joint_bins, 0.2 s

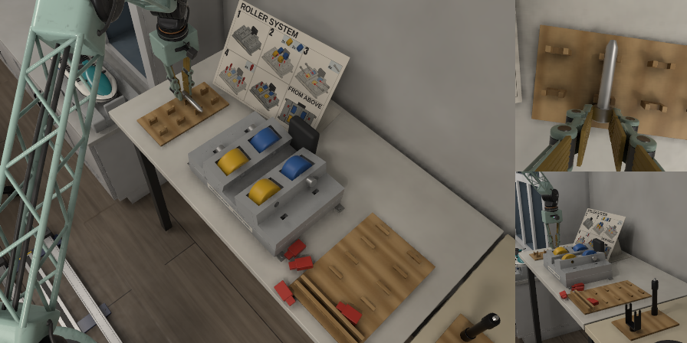R joints -39 55 77 0 47 129, 756 595 39, 0 0 -100, -100 0 0, 24. Torso joints 161. Camera 230 -343 1092, 39 41 -82, 75 -66 2

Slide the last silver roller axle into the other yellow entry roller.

129 122 131 128 131 127 21 128
